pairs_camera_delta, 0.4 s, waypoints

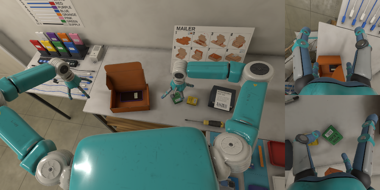R 201 -14 905, 12 48 87, -33 -81 49, 81, tips 0 -47 123, 92 0 113, 0 47 123, -95 0 110. L -359 -31 910, 13 47 87, -72 -56 40, 126, tips 0 73 123, 72 0 123, 0 -73 123, -73 0 123. Base. Camera 1653, -13 -47 -87

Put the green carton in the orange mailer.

R: position x=+11 y=+29 z=+64 rotation rx=+0.1 ry=+0.2 rz=+0.4 thumb thumb_x=+0 thumb_y=+0 thumb_z=+0 index index_x=+4 index_y=+0 index_z=-4 middle middle_x=+0 middle_y=+0 middle_z=+0 ring ring_x=-2 ring_y=+0 ring_z=-1 | L: position x=+0 y=+0 z=+0 thumb thumb_x=+0 thumb_y=+0 thumb_z=+0 index index_x=+0 index_y=+0 index_z=+0 middle middle_x=+0 middle_y=+0 middle_z=+0 ring ring_x=+0 ring_y=+0 ring_z=+0 | base forward=+0 left=+0 turn_left=+0.0
